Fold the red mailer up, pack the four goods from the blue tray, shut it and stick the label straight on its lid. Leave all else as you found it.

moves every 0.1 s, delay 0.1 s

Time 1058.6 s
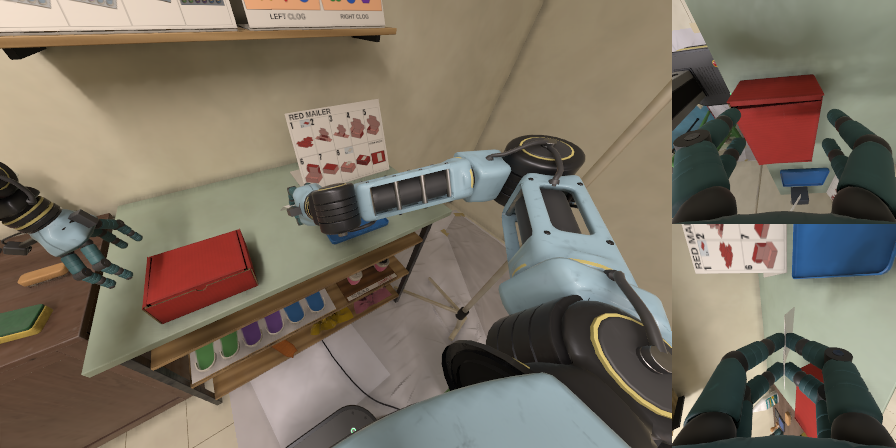C544 R472585355461556573526583451000t519496630i519507630m481505630r481494630e567547332 L384597327528595513458500591090t519553631i519447631m481447631r481553631e394552248 E471545

R417506453e383493499 L498501503
R417506453e385498486 L501500500501499501500
R417506453500499501500e390500474
R419506455
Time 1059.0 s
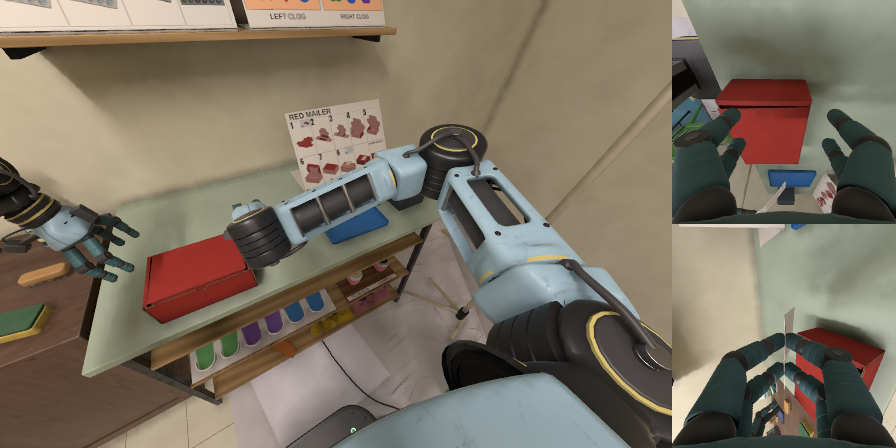C544 R445587341461556573526583451000t519496630i519507630m481505630r481494630e536547332 L382598328528595514454500589090t519553631i519447631m481447631r481553631e395552249 E471545

R428506459
R441505466
R462503477
hold
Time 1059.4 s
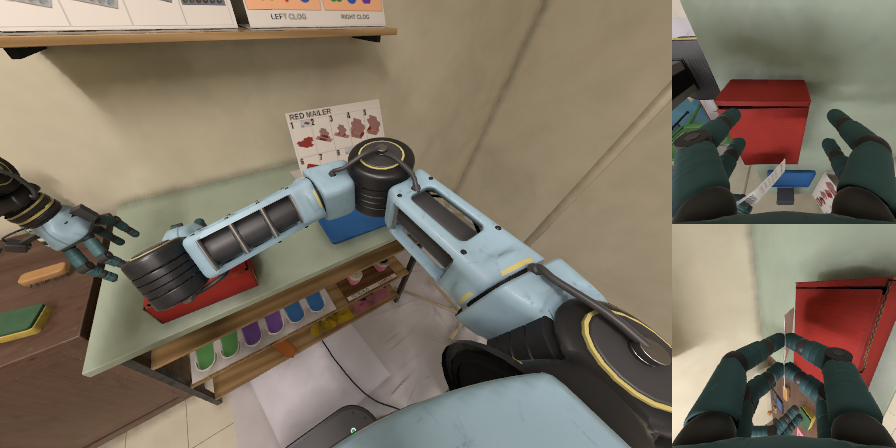C544 R423589328461556573526583451000t519496630i519507630m481505630r481494630e515549323 L383598329528595515454500589090t519553631i519447631m481447631r481553631e395552249 E471545

R494501496t500511494i500483491m500485492
hold
hold
hold
